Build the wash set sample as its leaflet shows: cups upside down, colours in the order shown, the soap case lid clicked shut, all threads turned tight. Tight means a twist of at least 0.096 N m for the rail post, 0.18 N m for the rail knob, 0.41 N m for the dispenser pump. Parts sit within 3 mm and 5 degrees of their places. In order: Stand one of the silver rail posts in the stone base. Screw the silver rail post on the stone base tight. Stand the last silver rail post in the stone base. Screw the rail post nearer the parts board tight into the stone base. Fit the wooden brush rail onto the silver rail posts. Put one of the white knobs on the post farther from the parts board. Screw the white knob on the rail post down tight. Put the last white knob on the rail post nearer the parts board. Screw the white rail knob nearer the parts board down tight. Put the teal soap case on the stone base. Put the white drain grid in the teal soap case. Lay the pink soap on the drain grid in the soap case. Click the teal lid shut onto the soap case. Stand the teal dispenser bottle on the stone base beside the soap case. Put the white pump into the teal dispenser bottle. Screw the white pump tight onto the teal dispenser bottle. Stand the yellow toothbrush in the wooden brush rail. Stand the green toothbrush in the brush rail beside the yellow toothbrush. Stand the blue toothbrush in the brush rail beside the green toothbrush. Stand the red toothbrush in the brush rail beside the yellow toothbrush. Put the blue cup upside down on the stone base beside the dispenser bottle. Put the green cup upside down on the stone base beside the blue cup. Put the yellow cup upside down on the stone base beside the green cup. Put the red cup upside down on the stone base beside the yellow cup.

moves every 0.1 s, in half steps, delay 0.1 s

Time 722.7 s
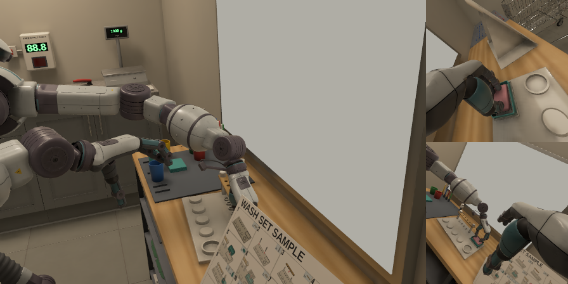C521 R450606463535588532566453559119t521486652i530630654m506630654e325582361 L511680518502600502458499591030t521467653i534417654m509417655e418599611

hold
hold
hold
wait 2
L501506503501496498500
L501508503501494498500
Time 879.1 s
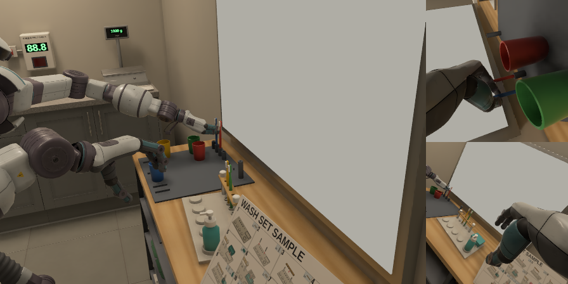C521 R450607463535588531566453559086t521505653i533611655m509611654e327594362 L489666702576542550445500584000t521456653i525432655m509446589e330598701

L500478500t502483495m500500496
L500460500m500500496
L498446499
L499438497m500500496
L501436498
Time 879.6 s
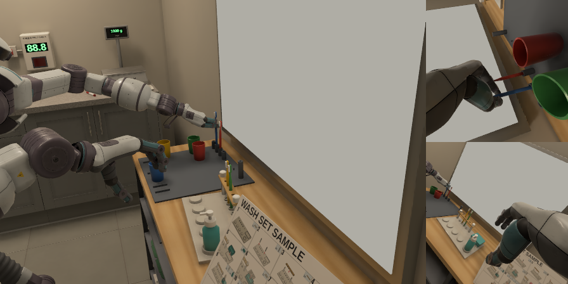C521 R450607463535588531566453559086t521505653i533611655m509611654e327594362 L488656702576542550445500584000t522456653i525431655m509446583e329591702

L500434500m500500497
L500434500m500499498
L500436500
L500436500
L499432497502500501500
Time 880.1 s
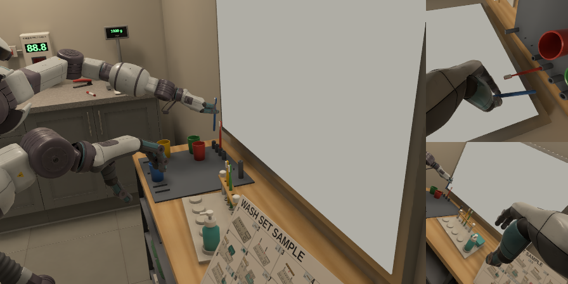C521 R450607463535588531566453559086t521505653i533611655m509611654e327594362 L488639702576542549445501584000t520456653i525431655m509445580e329575702

L500426491
L502426483500500500500
L504442454t504484495m500499499
L504468425497502501500
L506490404
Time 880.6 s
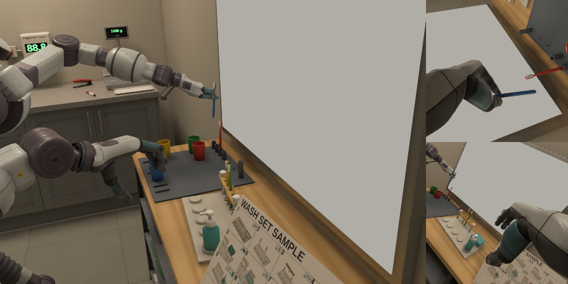C521 R450607463535588531566453559086t521505653i533611655m509611654e327594362 L489622694576542549446501584000t521456653i525431655m509444579e328559700

L508498396498502499500e512536504
L506502390498504499500e517538502
L506498390e523530499
L504502403498502499500e527524496
L505504419497504496500t505484495e524520497
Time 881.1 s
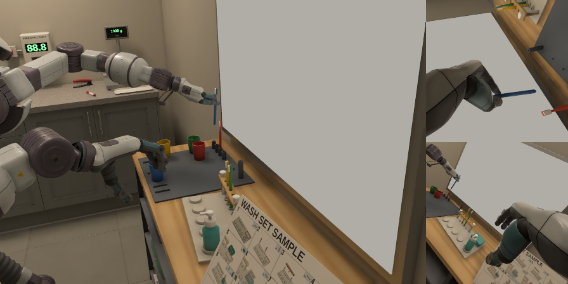C521 R450607463535588531566453559086t521505653i533611655m509611654e327594362 L491621666577543547448502585000t521456653i525431655m509444579e332567700

L503512447e520520497
L503518472e514516499
L501526489e509516500
Re498504499 L503512495e504510500
L501486498e500494500
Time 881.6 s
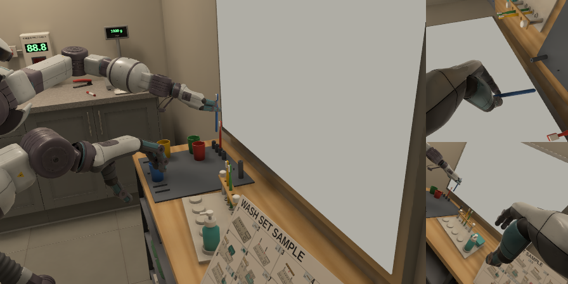C521 R450607463535588531566453559086t521505653i533611655m509611654e327594362 L491625656578543545449503586000t521456653i525431655m509444579e337572699

L501456498
L499450497
L499462493499500502500
L504470475
L508482452
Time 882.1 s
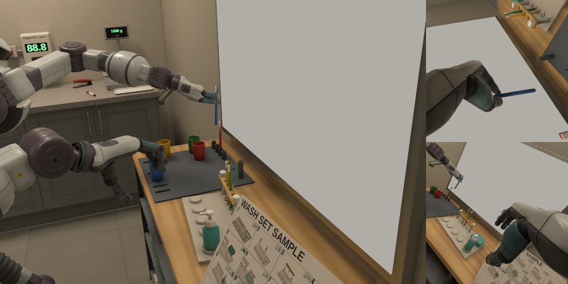C521 R450607463535588531566453559086t521505653i533611655m509611654e327594362 L492615654578543545449503586000t521456653i525432655m509444579e336567699

L510490426500502500500
L510498405498502499500
L510500392498502499500e556506480
R500500500 L512500388498502499500e564498473
L513498387498502499500t505483495e565496471
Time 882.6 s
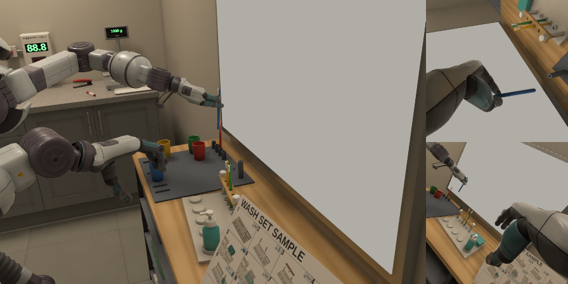C521 R450607463535588531566453559086t521505653i533611655m509611654e327594362 L494613631579543543450504587000t521456653i525432655m509444579e347567695

L512504388498502499500e570502467
L512498388499504497500e569500464
L509500389498504499500e569502460
Re498506499 L510500388498504499500e572502454
L512500388498502499500e572502450
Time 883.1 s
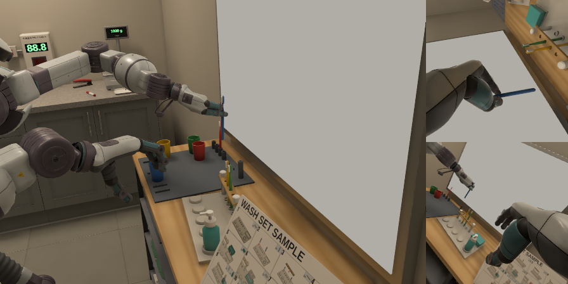C521 R450607463535588531566453559086t521505653i533611655m509611654e327594362 L497614601580544541452506588000t522456653i525431655m509444579e366566685

L512498388496502498500e573504444
L510502388e573502439
Re500504500 L511502390498504499500e568500436
L511502390e567504434
L511504399499504497500e559506436
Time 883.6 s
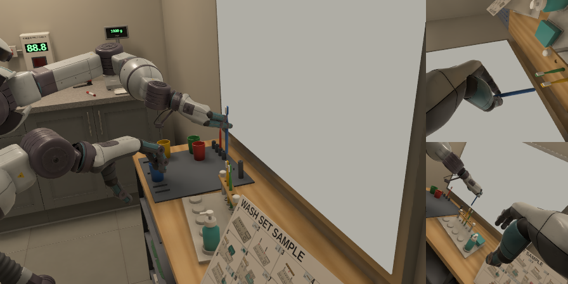C521 R450607463535588531566453559086t521505653i533611655m509611654e327595362 L501613570581544538454508589000t522456653i525431655m509444579e386567670

L505536414e552526444
L506554446e536538462
L502592476498500499500e522562480
L503592495
L500592500t506483495i502517494
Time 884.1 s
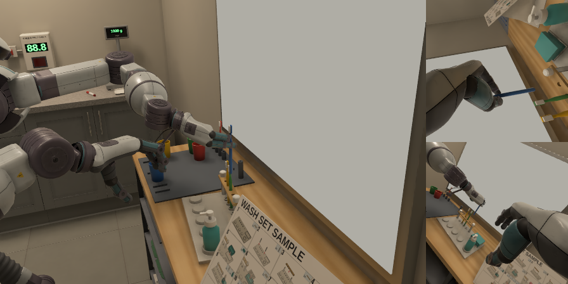C521 R450607463535588531566453559086t521505653i533611655m509611654e327594362 L502627554582543537455509589000t522456653i525431655m509444579e398574657

L499570502500502500500
L500546500e501528498
L500522500
L498508499
hold
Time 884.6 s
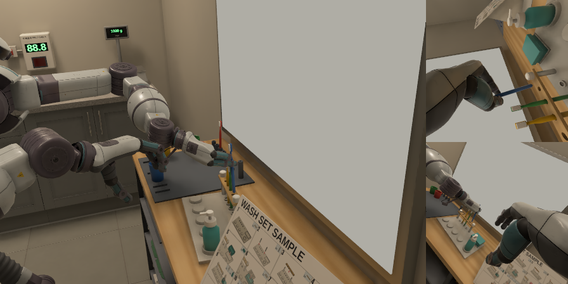C521 R450607463535588531566453559086t521505653i533611655m509611654e327594362 L502641554582543537456509589000t524456654i525431656m509444579e399586656

hold
hold
Lt503483494
hold
hold
L499504502507500499500
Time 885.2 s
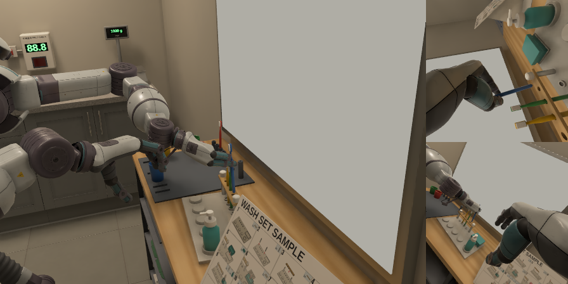C521 R450607463535588531566453559086t521505653i533611655m509611654e327594362 L502641554582544537456509589000t523456653i525431656m509444579e398586656

L499508502513500498500
L499508502514500499500
L499506502513500498500
hold
hold
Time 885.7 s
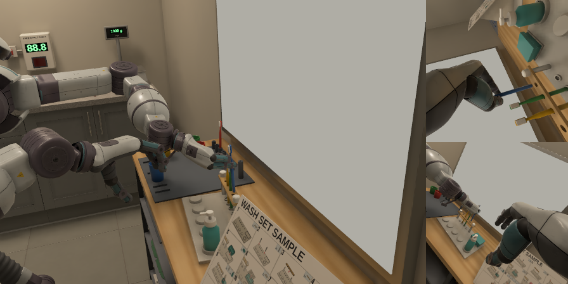C521 R450607463535588531566453559086t521505653i533611655m509611654e327594362 L502643555583538540456501590000t523455653i525431656m509444579e400585655

hold
hold
hold
Lt502484494i503518493
hold
hold
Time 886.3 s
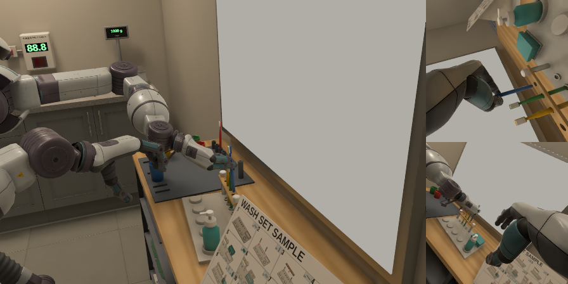C521 R450607463535588531566453559086t521505653i533611655m509611654e327594362 L502643555583538541456501590000t523456653i525431656m509444579e400585654

hold
hold
L500502500501502503500
L502502501
L504502502498502504500
L504504502
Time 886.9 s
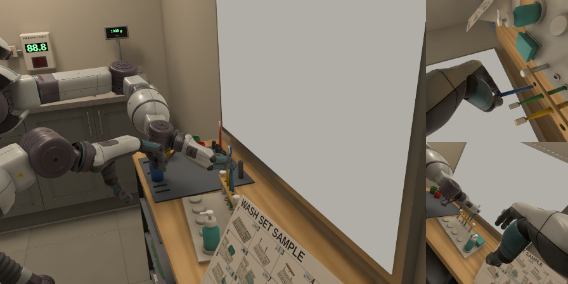C521 R450607463535588531566453559086t521505653i533611655m509611654e327594362 L502643555583539540457500590000t523456653i525431655m509444579e400584655

L503504504498500504500
L502506501498502504500
L500508500
L500510500
L500512500e501504498
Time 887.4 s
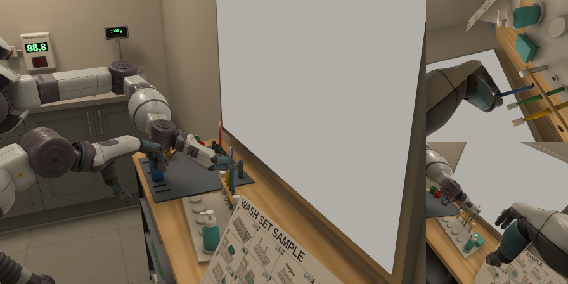C521 R450607463535588531566453559086t521505653i533611655m509611654e327594362 L503645555582542538458500591000t523456653i525431655m509444579e399584655

L500512500e502504496
L500500500
hold
hold
hold
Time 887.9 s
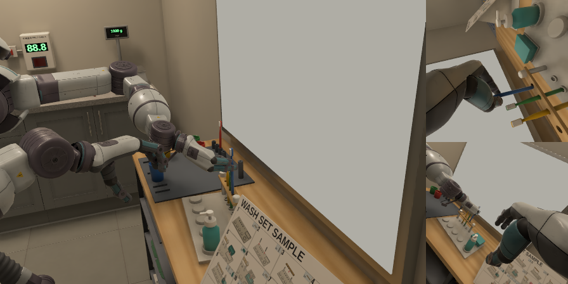C521 R450607463535588531566453559086t521505653i533611655m509611654e327594362 L503645555583542538458500591000t522455653i524431655m509444579e399585655

hold
hold
L500494500
L499488502
hold
L500496500
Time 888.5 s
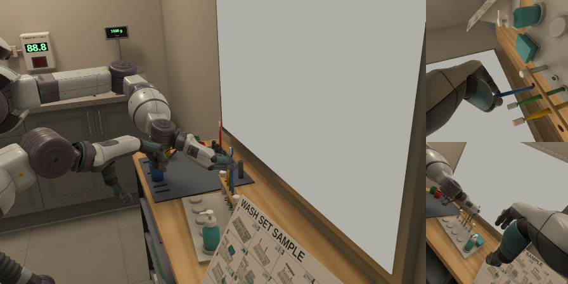C521 R450607463535588531566453559086t521505653i533611655m509611654e327594362 L503644555582542538458500591000t522455653i524431655m509444579e399584655

hold
hold
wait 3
L500500500496500500500
L498500499494500499500
L497500501494500499500
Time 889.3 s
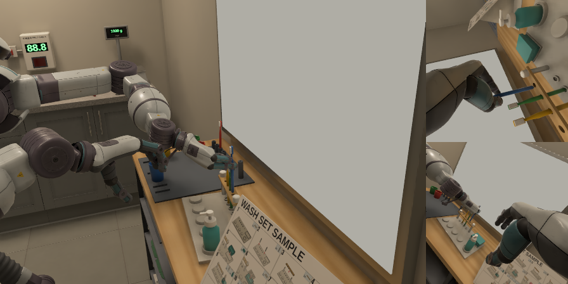C521 R450607463535588531566453559086t521505653i533611655m509611654e327594362 L503644555582542537458502591000t522455653i524431655m509444579e399584656

L499500502494500499500
L500500500
hold
hold
hold
Lt502485495
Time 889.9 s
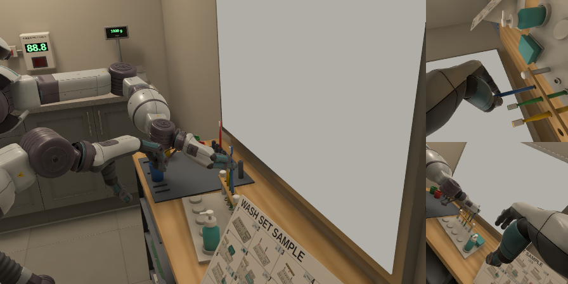C521 R450607463535588531566453559086t521505653i533611655m509611654e327594362 L502644555583543536458505591000t522455653i524431655m509444579e398586657

hold
hold
L500502500500502500500
L502506501
L504510502501502498500
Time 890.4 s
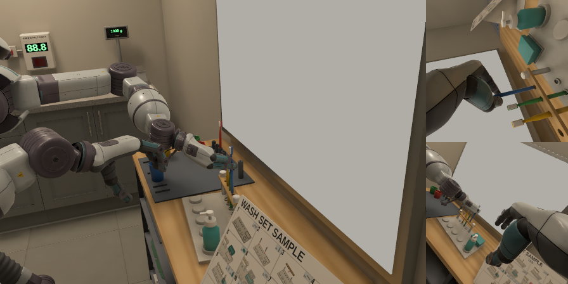C521 R450607463535588531566453559086t521505653i533611655m509611654e327594362 L502644555583543535459505591000t522456653i525431655m509444579e398586657

L502510501
L500512500
L500510500
L500510500
L500510500
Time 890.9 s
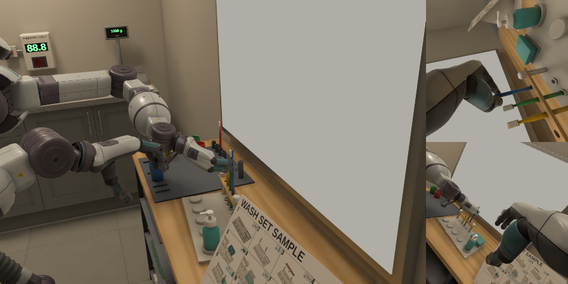C521 R450607463535588531566453559086t521505653i533611655m509611654e327594362 L503647555584542535459505591000t522456653i525431655m509444579e398589657

L500512500
L500512500
L500512500
L498512499
L500510500
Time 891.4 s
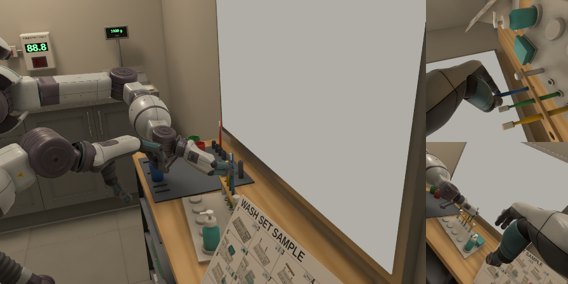C521 R450607463535588531566453559086t521505653i533611655m509611654e327594362 L503650555584542535459505591000t522456653i525431655m509444579e398591657

L500510500
L500510500
L500512500
L500512500e501502498
L500512500
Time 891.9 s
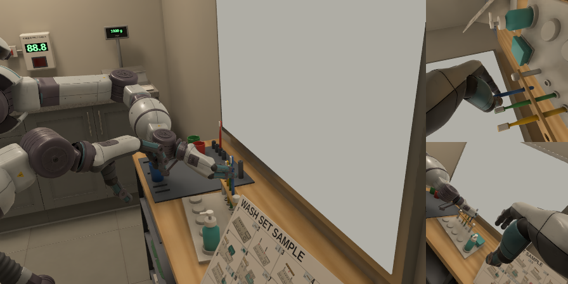C521 R450607463535588531566453559086t521505653i533611655m509611654e327594362 L503653555584542535459505591000t522456653i525431655m509444579e398593657

L500510500
L500512500
L500510500
L500510500
L500510500
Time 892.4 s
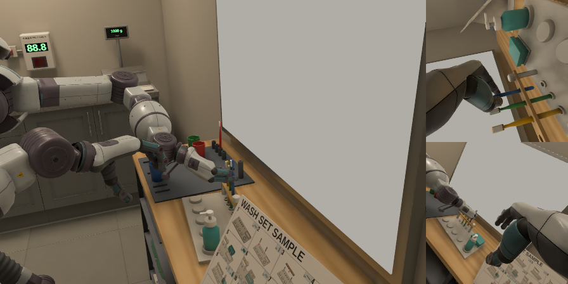C521 R450607463535588531566453559086t521505653i533611655m509611654e327594362 L503656555584542535459505591000t522456653i525431655m509444579e398595656

L500512500
L500512500
L500510500
L500510500
L500512500
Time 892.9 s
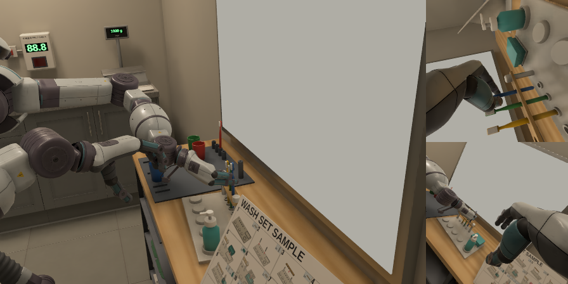C521 R450607463535588531566453559086t521505653i533611655m509611654e327594362 L503659555584542535459505591000t522456653i525431655m509444579e398597656

L500512500
L500510500
L499510502e501502498
L499512502e501502498
L500510500
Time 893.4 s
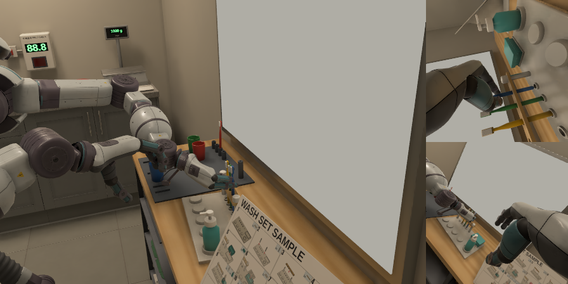C521 R450607463535588531566453559086t521505653i533611655m509611654e327594362 L502662555584542535459505591000t522456653i525431655m509444579e397599655

L500510500
L500512500
L500512500
L500508500
L500504500
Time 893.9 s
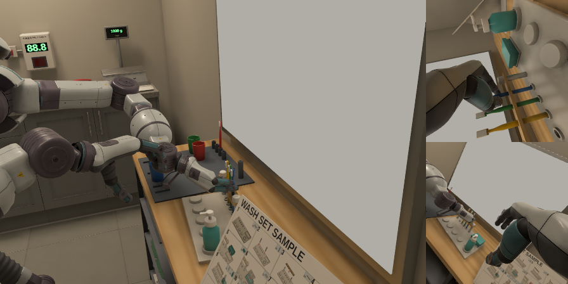C521 R450607463535588531566453559086t521505653i533611655m509611654e327594362 L503665555584542535459505591000t522455653i525431655m509444579e397601655

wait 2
Lt502489497i502514495
Lt501496499i501505499
Lt500501500i500499500
hold
Lt500501500
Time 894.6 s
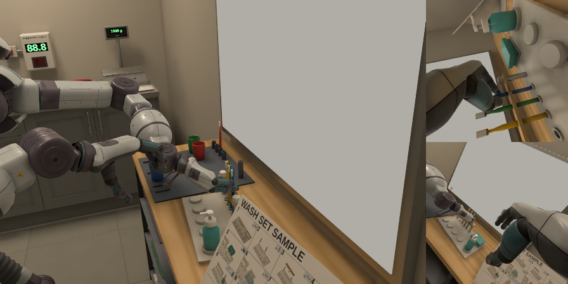C521 R450607463535588531566453559086t521505653i533611655m509611654e327594362 L503665555584542535459505591000t521456653i524430656m509444579e397602655

Li500499500
Lt501503500i500497500
Lt501507500i499491499m500502503
Li499493499m500501504
Lt500503500m500501509
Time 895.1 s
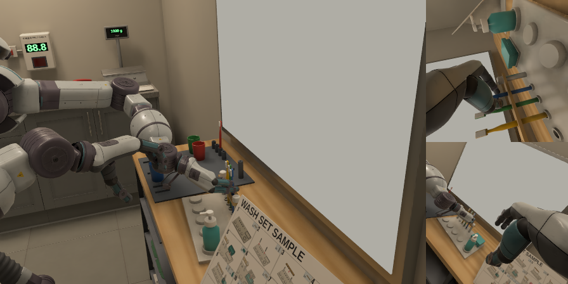C521 R450607463535588531566453559086t521505653i533611655m509611654e327594362 L503665555584542535459505591007t522462653i524424655m509445580e397602655

L498500499t500499500m500499506
L490498497m500500504
L481494492m500500503
L468484488i500501500m500500503
L461472484e499482506
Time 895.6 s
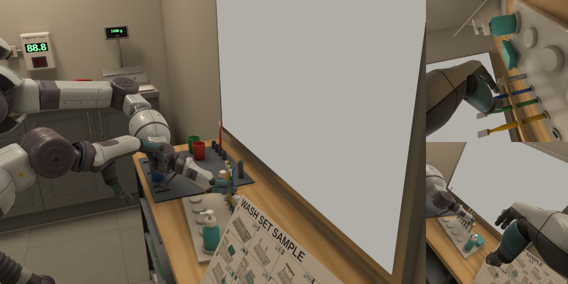C521 R450607463535588531566453559086t521505653i533611655m509611654e327594362 L500664554584542535459505591008t522462653i523421655m509445589e397602655

L467442485m500500503e502460508
L480416491e502442510
L489404503499500502500e496432516
L494408520499502502500m500500501e486430526
L494440554501506503500e462448550
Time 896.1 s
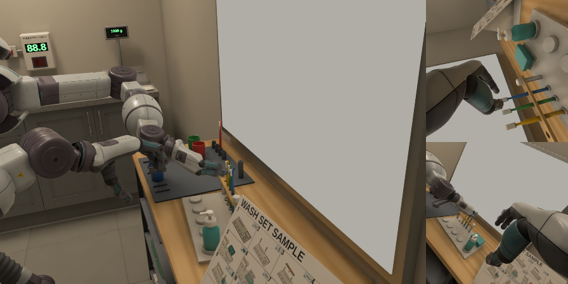C521 R450607463535588531566453559086t521505653i533611655m509611654e327594362 L493645553584543534460505591008t522462653i523422655m509445592e397590658

L494466583501510503500e437464571
L492488604500512504500e420474582
L489498614500514504500e415474579
L490502617500514504500
L488502616502514505500
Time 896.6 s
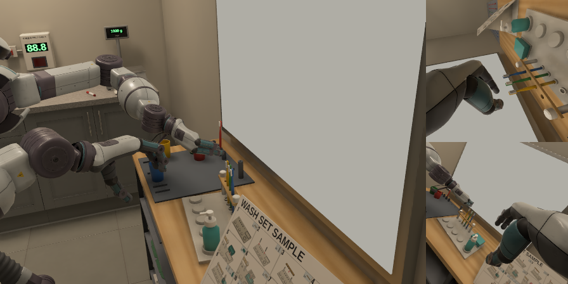C521 R450607463535588531566453559086t521505653i533611655m509611654e327594362 L491639577586545526469504595008t522462653i523422655m509445592e380580676

L490500617502514505500
L490500617502514505500e417462549
L490502617502514505500e425454539
L491502615502514505500e434448530
L490504617502514505500
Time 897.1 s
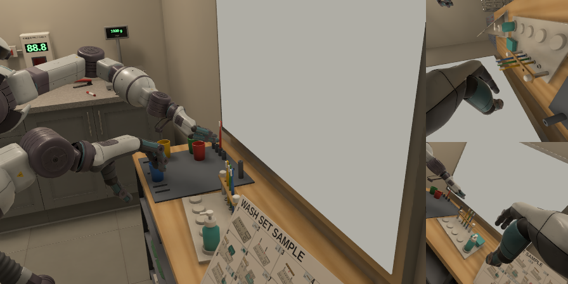C521 R450607463535588531566453559086t521505653i533611655m509611654e327594362 L487638607587548515482502598008t522462653i523422655m509445592e357572691

L490500617502514505500
L490500617502514505500
L491500615502514505500e469454504
L492500618501514507500e468480508
L492502618501514507500e471506512
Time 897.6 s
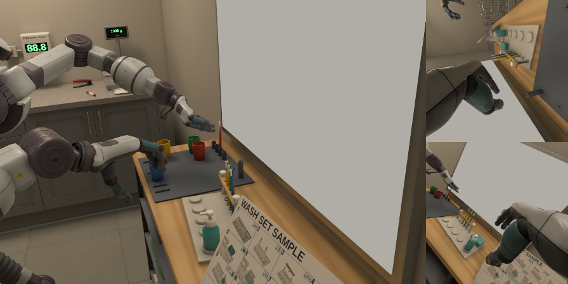C521 R450607463535588531566453559086t521505653i533611655m509611654e327594362 L484638637586550503496502600008t522462653i523422655m509445592e344560695

L490506617502512505500e472526514
L490506617502512505500e474540515
L491502615502514505500e484544512
L490504617503514506500e495542509
L490506617503512506500e505530503
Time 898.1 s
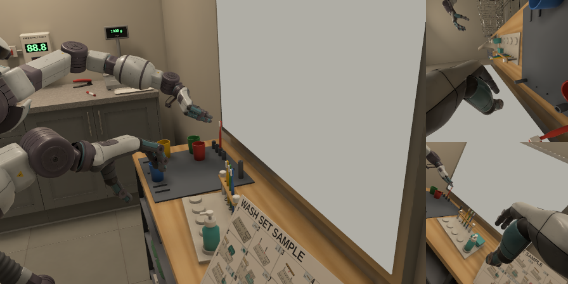C521 R450607463535588531566453559086t521505653i533611655m509611654e327594362 L481638667584554491510501600008t522462653i523422655m509445592e336567699

L490506612502512505500
L492516600502512505500
L494528583502510505500
L498542551
L501546523
